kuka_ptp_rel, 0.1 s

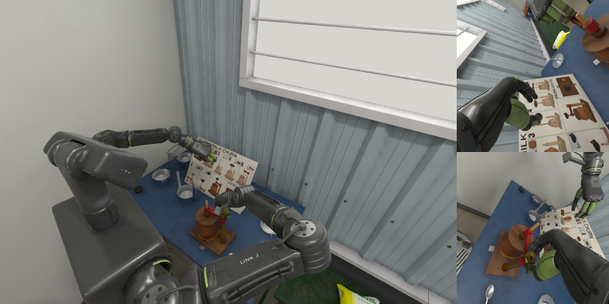R joints 106 28 -117 108 107 -31 -15, 406 14 216, 1 0 -100, 10 99 0, 21, tips 15 28 124, 25 64 126, 6 64 125, -10 41 57, -22 41 52. L joints 80 70 -79 104 96 -41 -50, 541 275 280, 50 5 -87, -33 94 -13, 32, tips 15 -23 124, 23 -70 125, 7 -70 126, -10 -40 66, -22 -39 60. Torso joints 454. Base. Camera 6 -424 961, 56 59 -58, 73 -68 2

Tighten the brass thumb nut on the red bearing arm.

R: PTP_REL {A1 2.58, A2 -1.29, A3 -2.85, A4 1.75, A5 -7.52, A6 2.36, A7 12.83}
R: GRIP(6.7)
R: SET_ring({ring_x -0.4, ring_y 1.2, ring_z -1.0})
L: GRIP(31.8)
